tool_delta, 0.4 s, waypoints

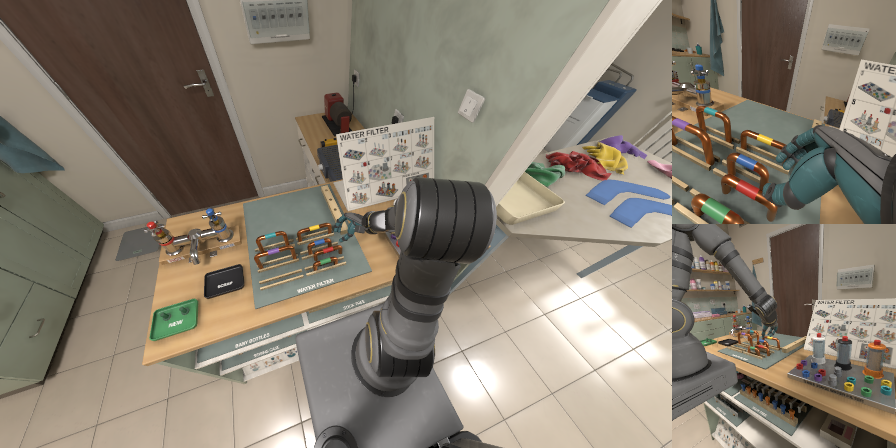R 12 577 426, -54 83 -18, -32 0 95, 29, tips 13 19 104, 17 60 105, 3 60 105. Base. Head -19 51. Camera 1546, 0 78 63, 100 0 0

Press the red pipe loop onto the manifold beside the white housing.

R461499558502499500501t500501500i500500500m500500500 B500500500
